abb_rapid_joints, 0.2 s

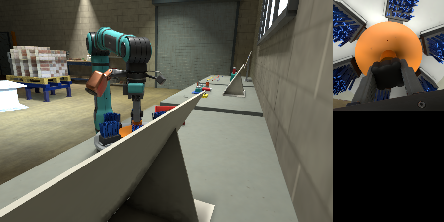R joints 48 -9 108 0 82 116, 396 -368 122, 0 0 -100, 27 -96 0, 38. Camera 642 -1020 331, -20 94 -26, 98 22 2
MoveAbsJ [47.7,-9.4,108.0,0.0,81.5,116.4], vmax, fine, tool0;
g_MoveTo 38.2;

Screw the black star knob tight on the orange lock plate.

MoveAbsJ [47.8,-9.5,108.0,0.1,81.6,133.8], vmax, fine, tool0;
g_MoveTo 27.3;
